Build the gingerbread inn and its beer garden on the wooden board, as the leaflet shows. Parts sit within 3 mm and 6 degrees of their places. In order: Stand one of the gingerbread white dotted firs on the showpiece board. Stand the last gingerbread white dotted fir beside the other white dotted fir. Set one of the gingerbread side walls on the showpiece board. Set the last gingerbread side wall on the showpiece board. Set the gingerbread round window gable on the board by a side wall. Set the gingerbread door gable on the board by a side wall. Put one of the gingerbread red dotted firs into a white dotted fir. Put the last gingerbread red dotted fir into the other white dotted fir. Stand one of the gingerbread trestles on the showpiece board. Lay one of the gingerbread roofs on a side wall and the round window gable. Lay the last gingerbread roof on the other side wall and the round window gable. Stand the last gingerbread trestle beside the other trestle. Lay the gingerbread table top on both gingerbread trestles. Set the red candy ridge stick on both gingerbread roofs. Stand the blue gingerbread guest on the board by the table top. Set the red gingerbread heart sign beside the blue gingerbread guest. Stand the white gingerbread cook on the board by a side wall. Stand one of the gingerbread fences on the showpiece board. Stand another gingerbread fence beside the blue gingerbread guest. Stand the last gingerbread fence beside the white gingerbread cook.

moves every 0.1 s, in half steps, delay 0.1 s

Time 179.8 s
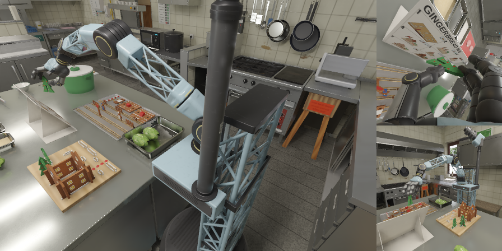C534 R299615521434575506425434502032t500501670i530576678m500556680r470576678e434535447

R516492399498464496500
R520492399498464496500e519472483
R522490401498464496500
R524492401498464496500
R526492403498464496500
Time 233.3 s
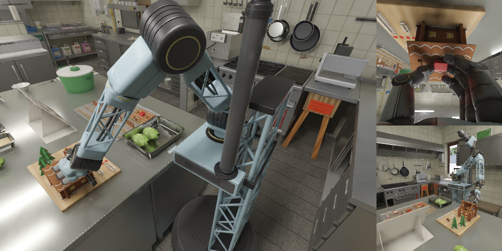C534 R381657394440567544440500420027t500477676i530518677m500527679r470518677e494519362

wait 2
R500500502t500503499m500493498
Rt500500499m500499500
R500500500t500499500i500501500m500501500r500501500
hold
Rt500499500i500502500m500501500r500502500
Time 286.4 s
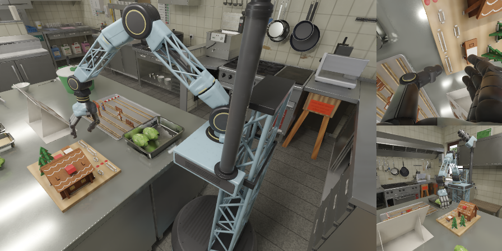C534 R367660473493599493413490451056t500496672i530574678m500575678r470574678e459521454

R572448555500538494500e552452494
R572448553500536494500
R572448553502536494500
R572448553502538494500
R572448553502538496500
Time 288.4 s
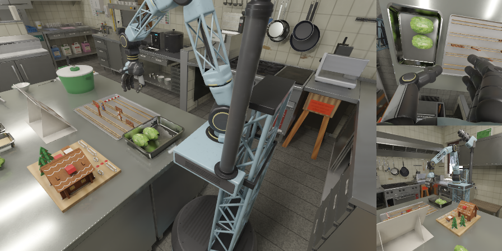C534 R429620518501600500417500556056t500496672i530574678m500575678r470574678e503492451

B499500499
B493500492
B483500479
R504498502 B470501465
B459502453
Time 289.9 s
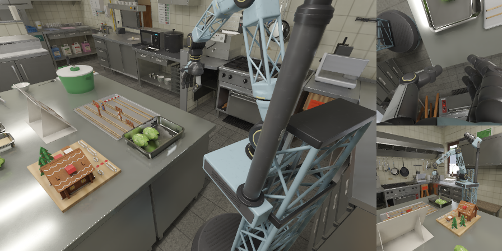C534 R515620525500600500448500585056t500496672i530574678m500575678r470574678e554492433

B501500493
B502500485
B503500478
R502500502 B503500473
B503500467
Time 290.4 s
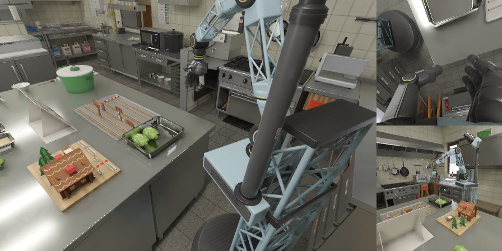C534 R521619529501600500452500588056t500496672i530574678m500575678r470574678e556492435

B504500461
R502500502 B505500456
B505500451
R502500500 B505500446
B506500441
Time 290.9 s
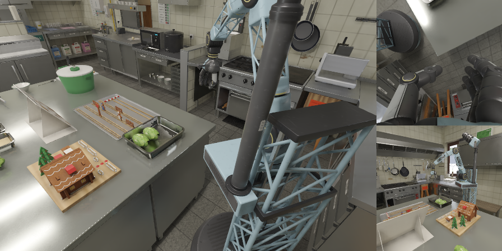C534 R545620541501600500467500594056t500496672i530574678m500575678r470574678e563492442

B506500437
B506500433
B507500430
B507500427
B507500424
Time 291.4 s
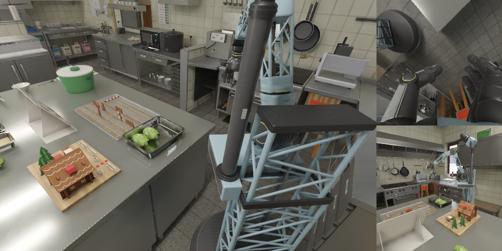C534 R584620551501600500491500600056t500496672i530574678m500575678r470574678e576492451

R502500500 B508500423
B508500421
B508500419
B508500419
B508500420
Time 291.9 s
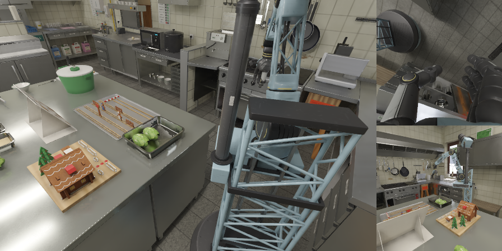C534 R632620551500600499521500598056t500496672i530574678m500575678r470574678e595492457

B508500420
B508500420
B508500422
B507500424
B507500427
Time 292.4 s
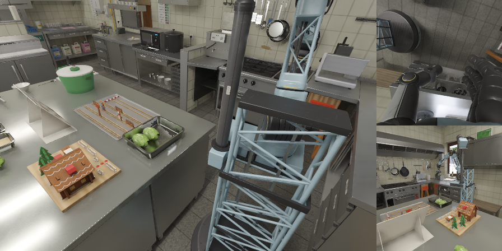C534 R677620536500600499548500587056t500496672i530574678m500575678r470574678e615492457

B507500430
B507500434
B506500438
B506500442
R498500500 B505500447
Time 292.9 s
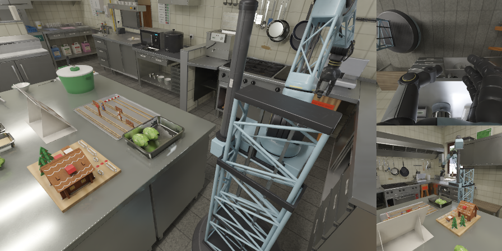C534 R711620514500600499569500573056t500496672i530574678m500575678r470574678e631492453

B505500452
B505500458
B504500464
B503500470
R498498500 B502500476
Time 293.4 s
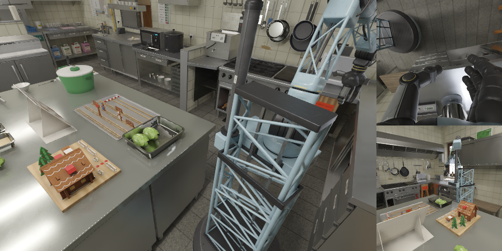C534 R729620495500600499580500560056t500496672i530574678m500575678r470574678e641492447

R498498502 B502500483
R498500502 B502500489
hold
B501500500
B504500505
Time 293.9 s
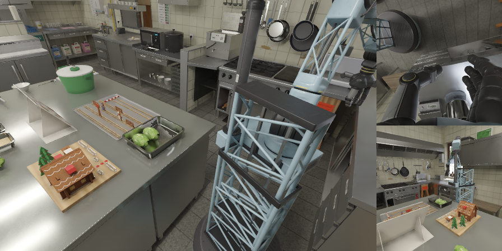C534 R734620489500600499582500557056t500496672i530574678m500575678r470574678e644492445

B509501509
B513501512
B516501513
B520501516
B524501520
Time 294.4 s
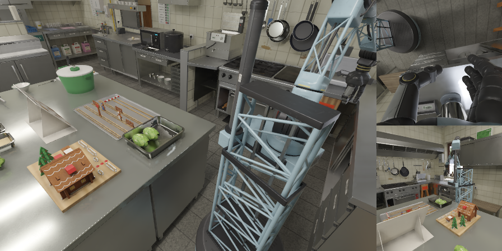C534 R735620499500600499580500561056t500496672i530574678m500575678r470574678e647492450

R500500504 B528501523
B531501526
B535501529
B538501532
B541501536
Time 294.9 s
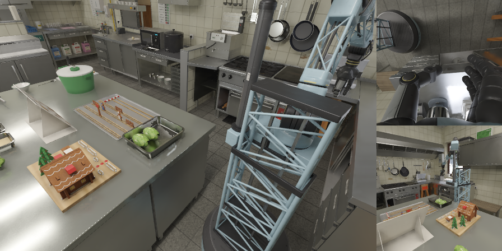C534 R737619524500600499572500569056t500496672i530574678m500575678r470574678e655492464

B545502540
B548502544
B551502545
B554502548
R498500500 B556502551
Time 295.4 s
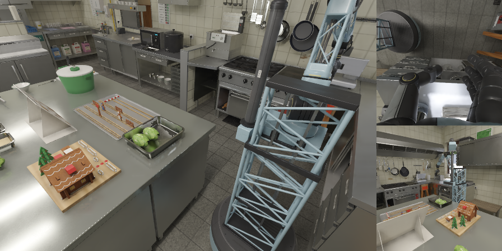C534 R735619561500600499560500580056t500496672i530574678m500575678r470574678e664492488

B558503554
B561503558
B564503559
B566503561
R500500502 B567504563
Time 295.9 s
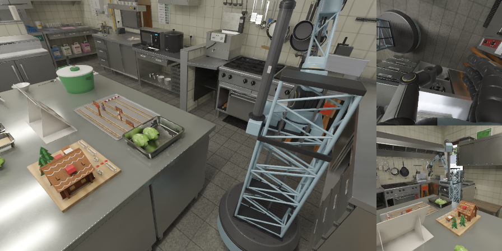C534 R724620608500600500541500591056t500496672i530574678m500575678r470574678e670492520

B568504565
R498500500 B570504565
B572505567
B573505569
B574505568
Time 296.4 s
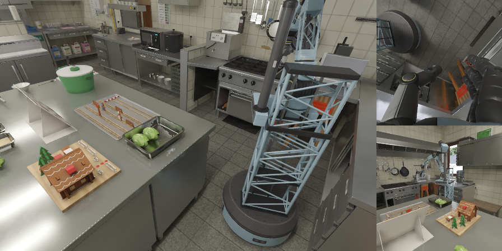C534 R698620658500600500517500599056t500496672i530574678m500575678r470574678e668492559

B575505569
B575505570
B575505569
B575505569
B575505570
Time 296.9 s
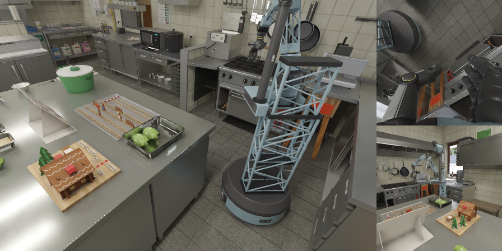C534 R657620702501600500490500599056t500496672i530574678m500575678r470574678e656492598

B575505569
B575505568
B574505568
B572505567
B571505565
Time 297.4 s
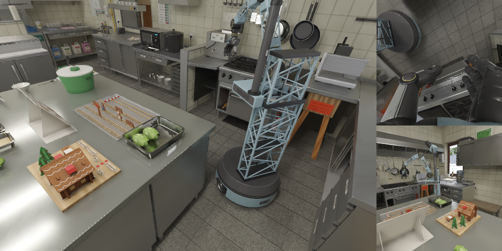C534 R607620733501600500463500593056t500496672i530574678m500575678r470574678e633492633

B570505564
B569505562
B567504559
B565504557
B563504557
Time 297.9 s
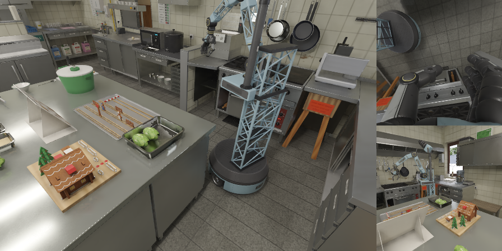C534 R554620749501600500441501581056t500496672i530574678m500575678r470574678e604492658

B561503554
B559503551
B556503550
B553502547
B551502543
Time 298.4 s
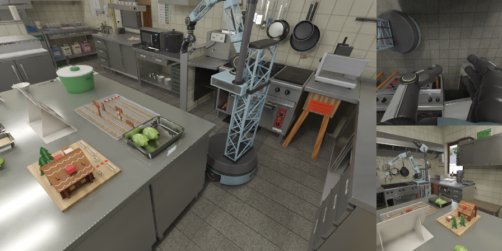C534 R507620751501600500425501566056t500496672i530574678m500575678r470574678e574492674

B548502542
B544502540
B541501536
R502498500 B538501533
B535501531
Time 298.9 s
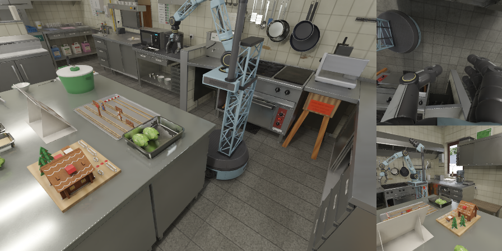C534 R471620747501600500416500554056t500496672i530574678m500575678r470574678e549492682

B531501527
B527501523
R502500502 B524500520
B520500517
R502500502 B516500515
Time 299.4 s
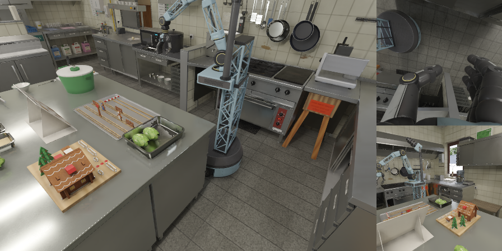C534 R450620742501600500411500545056t500496672i530574678m500575678r470574678e533492685

B512500512
B509500509
B505500506
B502500505
B500500508
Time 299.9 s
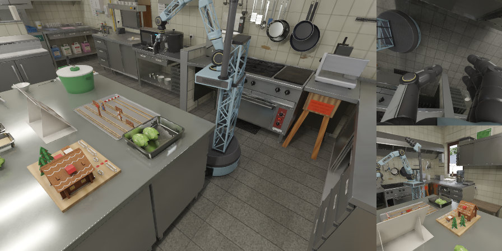C534 R443620740501600500409500542056t500496672i530574678m500575678r470574678e527492686

B501500514
B502500520
R498500498 B504500526
B504500532
B505500537
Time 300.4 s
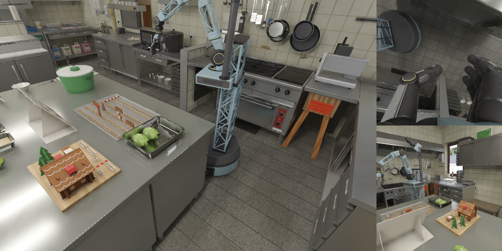C534 R437620730500600500407500536056t500496672i530574678m500575678r470574678e525492683

B506500543
B507500549
R498500498 B508500554
R500500498 B508501558
B508501563
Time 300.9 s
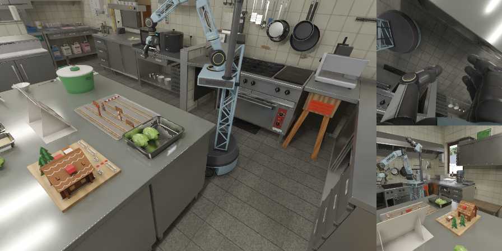C534 R425620704500600500402500518056t500496672i530574678m500575678r470574678e520492673

B509501567
B510501570
R500500498 B511501572
B511501575
B510501577
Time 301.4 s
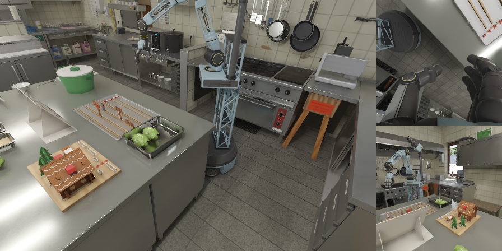C534 R416620662500600501400500492056t500496672i530574678m500575678r470574678e516492658

B510501578
B511501579
B511501579
B511501579
B511501578
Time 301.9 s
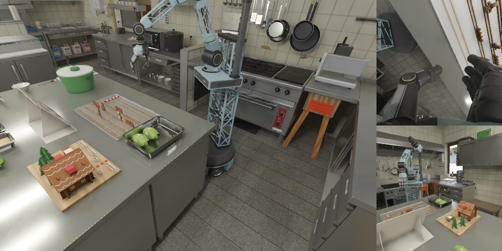C534 R419620613500600501407501463056t500496672i530574678m500575678r470574678e516492639

B511501576
B510501574
B509501571
B509501568
B509501564
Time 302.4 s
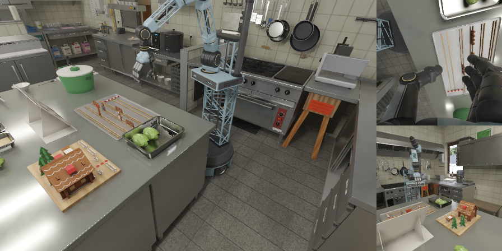C534 R436620571500600501421500438056t500496672i530574678m500575678r470574678e521492622

R498500500 B508501560
B508501556
B507501551
B506501545
B505501539
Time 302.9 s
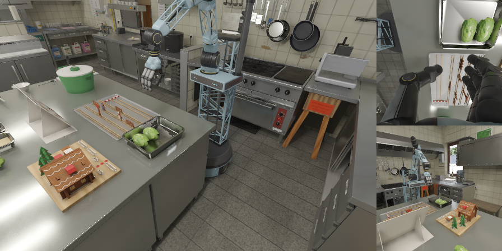C534 R455620542500600501436500423056t500496672i530574678m500575678r470574678e528492610

B504501533
R498500502 B504501527
B503501522
B502501515
R498500502 B501501508
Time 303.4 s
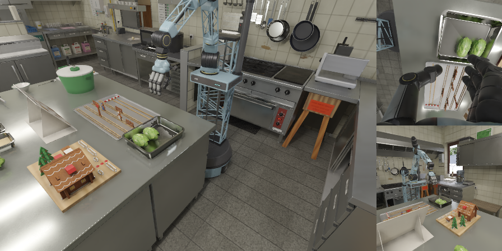C534 R467620530500600501445500417056t500496672i530574678m500575678r470574678e533492605

hold
hold
hold
hold
B504500498
B517500494
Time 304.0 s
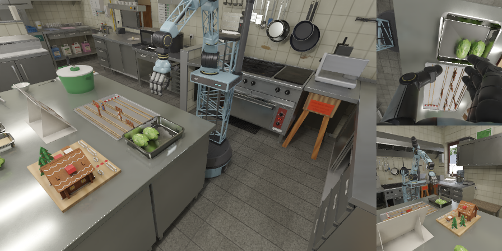C534 R468620529500600501446500416056t500496672i530574678m500575678r470574678e534492604

B532500487
B542499478
R494502500 B543498476
B536498480
R504498502 B521499488
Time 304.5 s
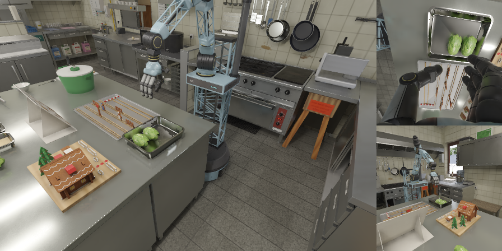C534 R454620519500600501443500418056t500496672i530574678m500575678r470574678e522492592

hold
hold
hold
hold
hold
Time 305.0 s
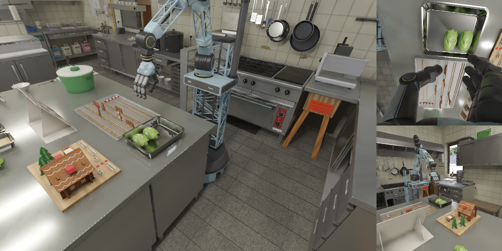C534 R448620517500600500441500419056t500496672i530574678m500575678r470574678e518492588

hold
hold
hold
hold
hold
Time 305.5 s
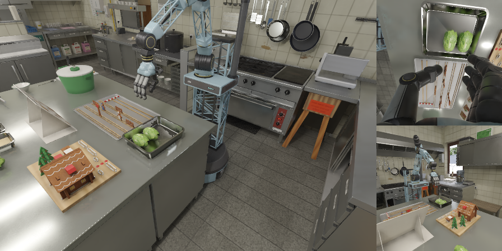C534 R448620517500600501441500419056t500496672i530574678m500575678r470574678e518492588

Rt500496502i500503500m500501500r500503500 B500500500
Rt500479509i500515497m500505501r500515498
Rt500449513i500534490m500510501r500534490
Rt500432508i500536487m500513500r500536487
Rt500435498i500534482m500510499r500532483
Rt500454492r500519487
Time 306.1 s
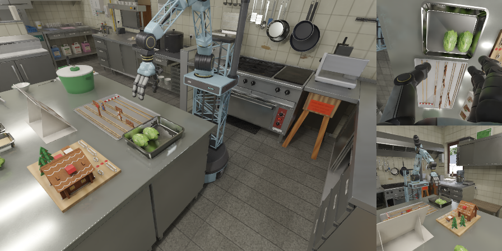C534 R448620517500600501441500419106t500456685i530604671m500585679r470605671e518492588

Rr500511491
Rt500485495i500504496
Rt500492497
R496498504500502500500t500499498m500496500
R491494514498506500500t500506499m500493500
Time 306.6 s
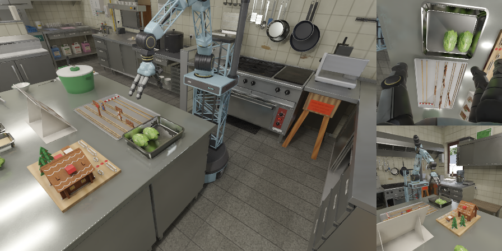C534 R448620517500600501441500419152t500409677i530624657m500590678r470624657e518492588

R479498529494512500500t500509499m500490500
R468514543492518500500t500510500m500490500
R460528552490520500500t500510500m500490500
R458532554490522502500t500508500m500490500
R458532554490522502500t500507500m500489500
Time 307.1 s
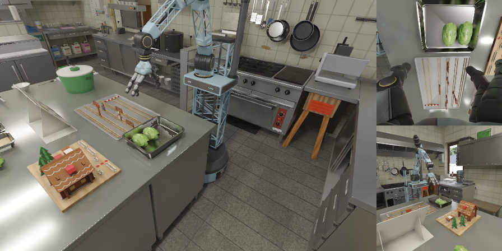C534 R442622525499600495432496427132t500420676i530624657m500576678r470624657e516491592

R460532552490520500500t500506500m500489500
R458534552490520500500t500507500m500489500
R456534554490522502500t500507500m500489500
R458532554492522502500t500508499m500489500
R458532552492522502500t500508499m500488500
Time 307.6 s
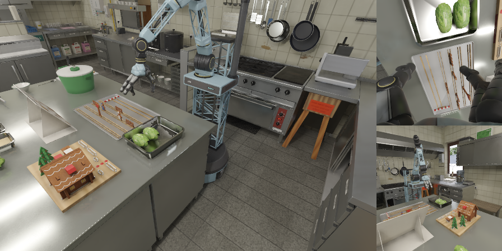C534 R430631539496599486418489443106t500430677i530624657m500560678r470625657e511491595

R458532552490520502500t500509500m500488497
R456532552490520502500t500509500m500488492
R456530554492520500500t500509500m500489487
R456530552492520500500t500509500m500490485
R458530552490520502500t500509500m500491490
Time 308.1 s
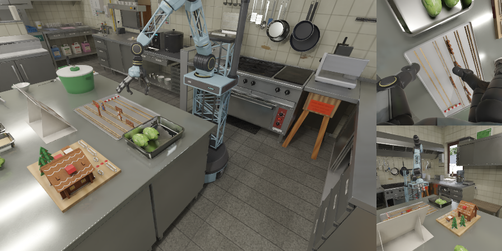C534 R418640553492598479409485461075t500442676i530624657m500540671r470625657e502493596

R458530552490520502500t500510496m500490495
R458528554492520502500t500511490m500490498
R456530552492520502500t500511486m500494499
R456528552490520502500t500510485m500496499e459514514
R456528554490520502500t500510490m500498500
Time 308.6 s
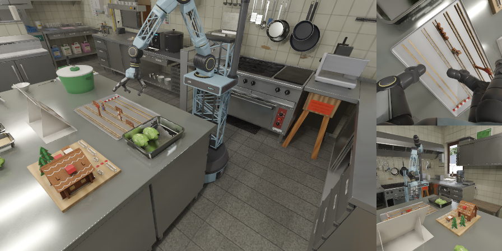C534 R406649567487595473404481481045t500458668i530624657m500526660r470625657e491496600

R456528554492520500500t500508495
R456526554492520500500t500507499
R456528554492520502500t500506500
R458526554490520502500t500502501
R458526552490518502500t500503500
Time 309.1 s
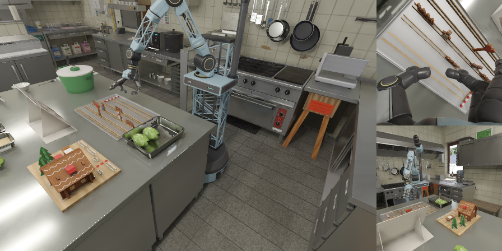C534 R393656582481593469402480501031t500470657i530624657m500524660r470625657e478501605

R456526554492518502500
R456526554492520502500
R456526554492520502500
R458526554492518502500t500501500
R456524554492518502500
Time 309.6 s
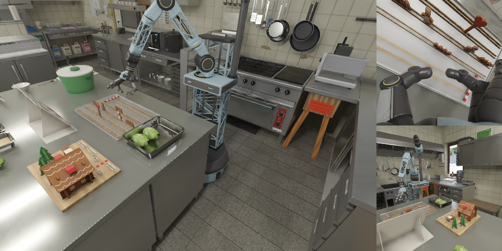C534 R381664596474590466404480520028t500473658i530624657m500524660r470625657e466506614

R456524556492518502500e461526528
R458524556492518500500
R458524554492518502500
R458526554492520502500
R458524556492520502500
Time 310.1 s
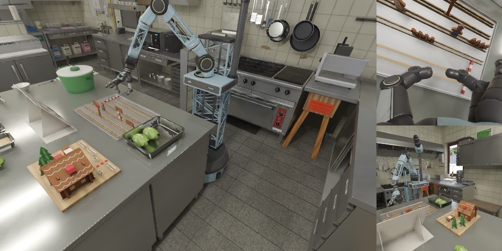C534 R369670611467587464409481537027t500473658i530624657m500524660r470625657e455514621

R458524556492518502500
R458524556492518502500
R458524556492518502500
R460524556492518502500
R460524556492518502500
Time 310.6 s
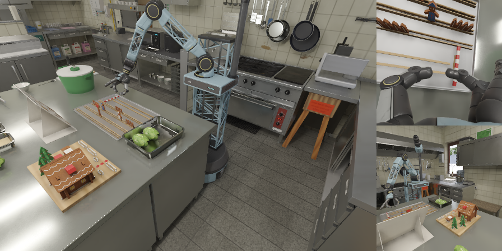C534 R357677626460584464417484554027t500473658i530624657m500524660r470625657e446523630

R462526552492516502500
R466530547494514502500
R473530537496512502500
R485524523498508500500
R494516510
